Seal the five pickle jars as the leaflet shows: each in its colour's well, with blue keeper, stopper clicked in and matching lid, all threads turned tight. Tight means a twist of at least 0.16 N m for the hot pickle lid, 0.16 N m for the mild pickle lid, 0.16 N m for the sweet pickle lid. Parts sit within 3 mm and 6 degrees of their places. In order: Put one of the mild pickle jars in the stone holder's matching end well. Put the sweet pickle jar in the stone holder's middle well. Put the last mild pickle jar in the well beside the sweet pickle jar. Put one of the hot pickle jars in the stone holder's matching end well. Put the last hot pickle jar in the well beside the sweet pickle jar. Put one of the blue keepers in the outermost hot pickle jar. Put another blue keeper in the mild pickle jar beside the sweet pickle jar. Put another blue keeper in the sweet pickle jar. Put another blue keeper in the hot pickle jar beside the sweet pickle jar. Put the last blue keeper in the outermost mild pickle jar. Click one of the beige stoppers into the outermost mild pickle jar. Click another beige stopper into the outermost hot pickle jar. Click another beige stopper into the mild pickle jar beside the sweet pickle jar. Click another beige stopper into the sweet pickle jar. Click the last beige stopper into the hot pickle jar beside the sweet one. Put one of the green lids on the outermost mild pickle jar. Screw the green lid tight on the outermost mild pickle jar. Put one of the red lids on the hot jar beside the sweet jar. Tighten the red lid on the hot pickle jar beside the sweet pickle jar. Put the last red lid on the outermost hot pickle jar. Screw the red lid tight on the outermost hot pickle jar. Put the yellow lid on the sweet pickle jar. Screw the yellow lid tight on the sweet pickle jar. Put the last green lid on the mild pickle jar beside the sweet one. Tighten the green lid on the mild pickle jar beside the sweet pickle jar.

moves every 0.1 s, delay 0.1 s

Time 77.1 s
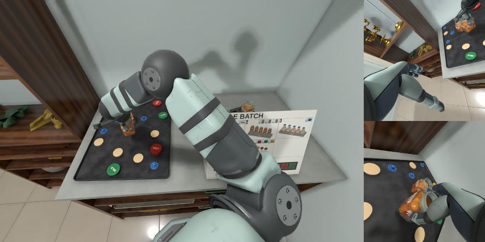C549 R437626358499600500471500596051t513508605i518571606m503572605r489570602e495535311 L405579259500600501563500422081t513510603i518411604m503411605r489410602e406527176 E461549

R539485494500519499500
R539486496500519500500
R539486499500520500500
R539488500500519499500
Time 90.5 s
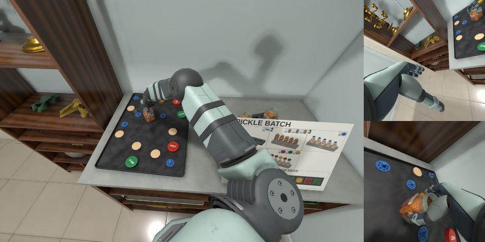C549 R451643395500600500447500585051t513508605i518571606m504572605r489571602e504554330 L405579259500600501563500422081t513510603i518411604m503411605r489410602e406527176 E461549

R501496500t501522497i500487499m500492499
R501490500
R505481499500501500500
R512472497
R524467495500503500500
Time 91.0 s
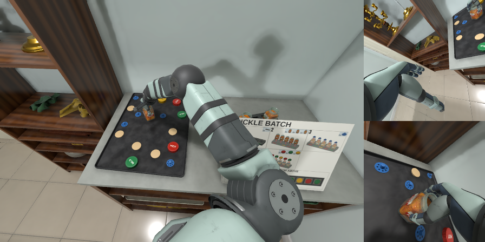C549 R453639394500600500448500585051t514508605i518571606m503571606r490570602e505552329 L405579259500600500563500422081t513510603i518411604m503411605r489410602e406527175 E461549

R537469494500504500500
R547472493500506500500
R550474492500506500500
R551473492500506500500
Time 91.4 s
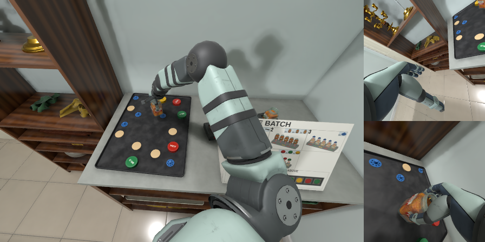C549 R468627392500600500454500589051t514508605i518571606m503571606r490570602e515538327 L405579259500600501563500422081t513510603i518411604m503411605r489410602e406527176 E461549

R550472492500506500500
R547474492500506499500
R542477493500505499500
R533482494500504500500
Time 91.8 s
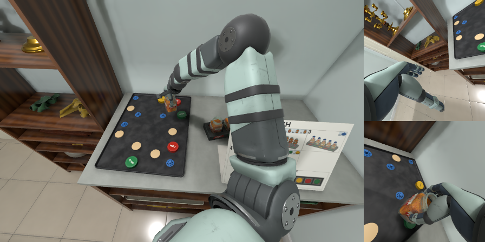C549 R488617389500600500462500592051t514508605i518571606m503571606r490570602e530525323 L405579259500600501563500422081t513510603i518411604m503411605r489410602e405527176 E461549

R523486496500503500500
R514491498
R506495499
hold
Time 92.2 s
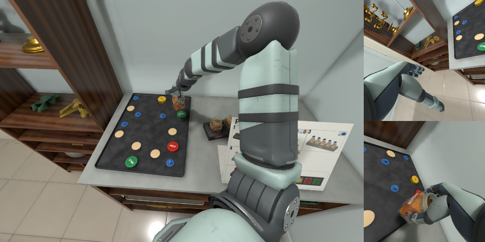C549 R496612388500600500465500594051t514508605i518571606m503571606r490570602e538521319 L405579259500600500563500422081t513510603i518411604m503411605r489410602e405527176 E461549

hold
B499498499
B494492498
B487484496
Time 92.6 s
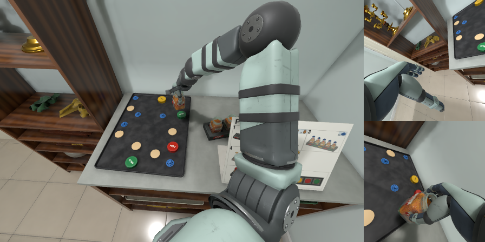C549 R497612388500600500465500594051t514508605i518571606m503571606r490570602e539521319 L405579259500600501563500422081t513510603i518411604m503411605r489410602e406527176 E461549

B480475493
B474466490
B468459488
B463454486
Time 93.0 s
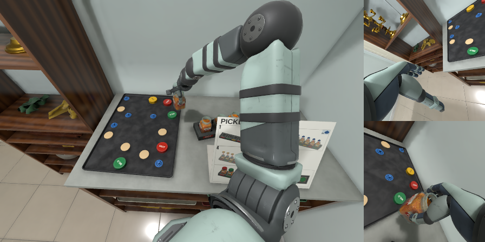C549 R497612388500600500465500594051t514508605i518571606m503571606r490570602e537520319 L406579259500600501563500422081t513510603i518411604m503411605r489410602e404527175 E461549

B460450485
B458447484
Rt499522497m500493499 B457445484
B457446484
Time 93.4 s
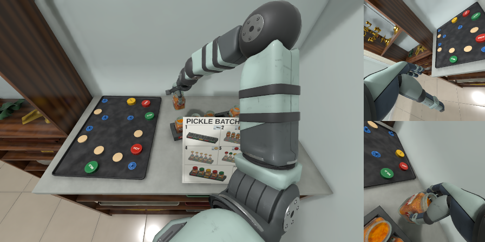C549 R497612388500600500465500594051t514508605i518571606m503571606r490570602e535520319 L405579259500600501563500422081t513510603i518411604m503411605r489410602e403527175 E461549

B459447485
B460450485
B464455487
B469461488
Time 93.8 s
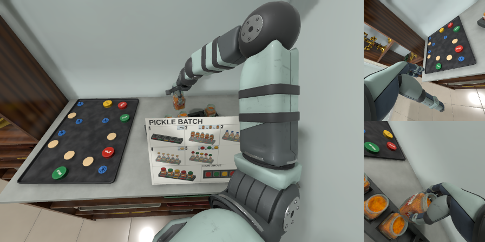C549 R496612388500600500465500594051t513508605i518571606m503571606r490570602e534521319 L405578259500600500563500422081t513510603i518411604m503411605r489410602e402527175 E461549

B475467490
B481475493
B487484495
R498498498 B494493498
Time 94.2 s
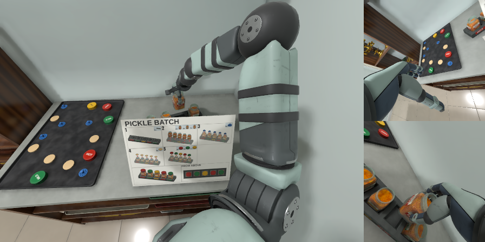C549 R496612388500600500465500594051t513508605i518571606m503571606r490570602e535521319 L404579259500600500563500422081t513510603i518411604m503411605r489410602e403527176 E461549

hold
hold
hold
R503498499500501500500
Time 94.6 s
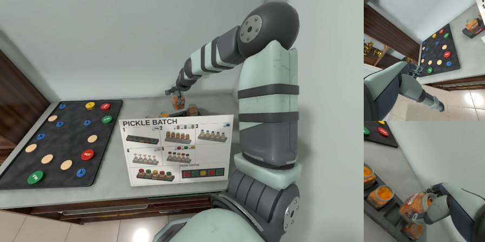C549 R496612388500600500465500594051t513508605i518571606m503571606r490570602e539521319 L405579259500600500563500422081t513510603i518411604m503411605r489410602e406528176 E461549

hold
hold
hold
hold
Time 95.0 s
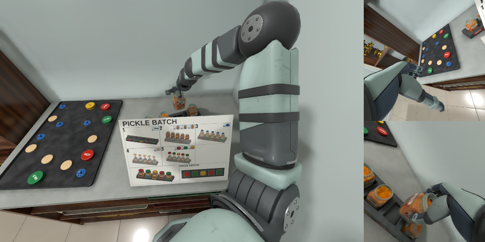C549 R496612388500600500466500594051t513508605i518571606m503571606r490570602e538520319 L405579259500600501563500422081t513510603i518411604m503411605r489410602e405527176 E461549

hold
hold
R501510498
R501522498
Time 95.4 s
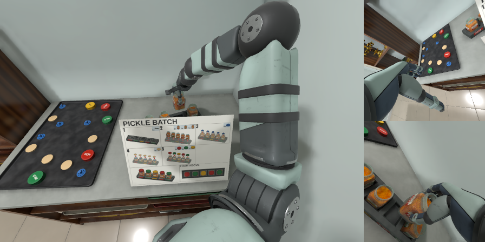C549 R496612388500600500466500594051t513508605i518571606m503571606r490570602e538521319 L405579259500600500563500422081t513510603i518411604m503411605r489410602e405527176 E461549

R500535498500499500500
R499539498
R500535498500499500500
R501527498
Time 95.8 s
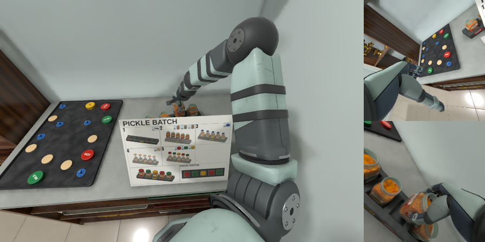C549 R496627388500600500465500594051t513508605i518571606m503571606r490570602e535527324 L405579259500600500563500422081t513510603i518411604m503411605r489410602e405527176 E461549

R501519498
R500513498
R500511499
R500510499
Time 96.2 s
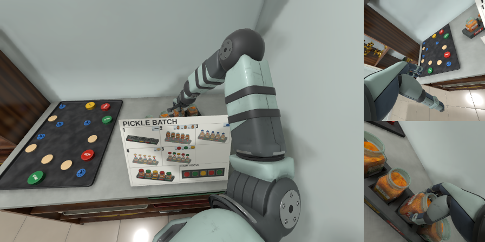C549 R496636388500600500464500593051t513508605i518571606m503571606r490570602e533532329 L405579259500600501563500422081t513510603i518411604m503411605r489410602e405527176 E461549

R501511499t501522497i498488499
R501510499
R501506499
hold
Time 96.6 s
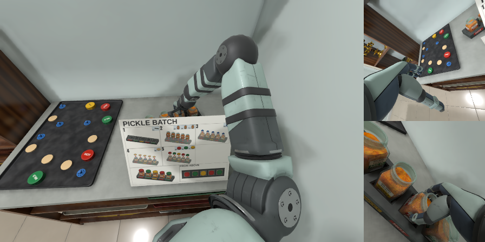C549 R496641388500600500464500593051t513508605i517571605m503571606r490570602e532536331 L405579259500600500563500422081t513510603i518411604m503411605r489410602e405527176 E461549

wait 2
Rt500517498i500491499m501495499r500497500
R500498499t500506500i500497500m500498500r500499500
Rt500499500i500501500m500501500r500501500
hold
R501497499i500501500m500501500r500501500
R501495499t500499500i500501500m500501500r500502500
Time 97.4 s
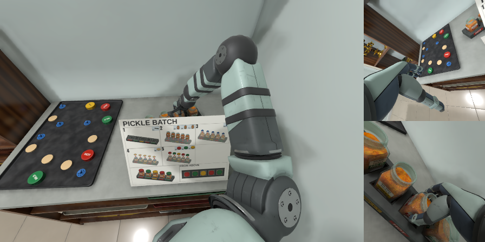C549 R496641388500600500464500593054t513505605i517572605m503572606r489571602e532536331 L405579259500600500563500422081t513510603i518411604m503411605r489410602e405527176 E461549

R501488499t500498500i500503500m500503500r500503500
R500480499t500493500i500506500m500507500r500508500
R500469499t500492500i500508500m500508500r500509500
R501462499i501506500
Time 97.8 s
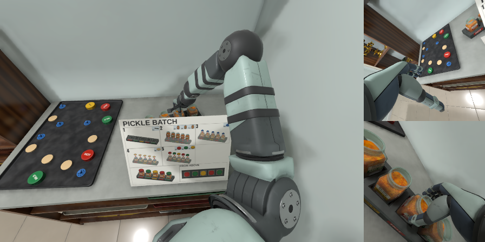C549 R496635388500600500464500593063t513501605i517577606m503577606r489577603e533533329 L405579259500600500563500422081t513510603i518411604m503411605r489410602e405527176 E461549

R501460499t499497500
R501462499
R501469499
R500478499
